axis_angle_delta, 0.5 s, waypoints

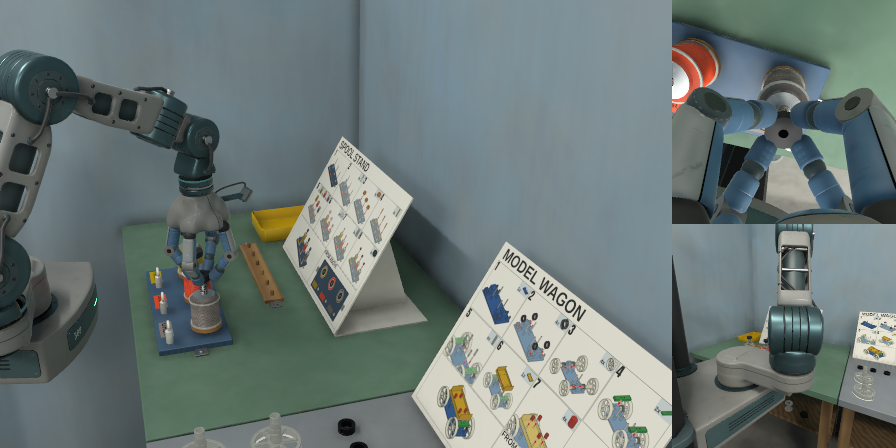R 376 106 931, 0 0 -100, -23 -97 0, 24, tips 0 -21 156, 21 0 156, 0 22 156, -22 0 156. Base. Camera 579 -1131 1544, 3 92 -39, 100 -4 0

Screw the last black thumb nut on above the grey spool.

position: 0.0 0.0 0.0; rotation: 0.00 -0.01 -1.00 23.6; gripper: 0.9; thumb: 0.0 1.1 -0.5; index: -1.9 0.0 -1.0; middle: 0.0 -2.0 -1.0; ring: 2.0 0.0 -1.0
base: 0.0 0.0 0.0
